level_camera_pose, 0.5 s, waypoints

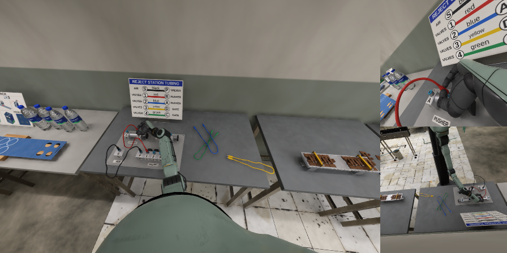R -394 716 610, -92 39 -8, -6 5 100, 0, tips 22 41 128, 25 67 130, 8 54 75, -14 52 67. Base. Head -15 48. Camera 799, 0 74 67, 100 0 0
R401679403408539492494505600000t500500500i500500500m500500500r500500500 B500500500 E500500

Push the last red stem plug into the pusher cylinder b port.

R404680402409540492494506600000t502515493i503484489m500500501r500499501
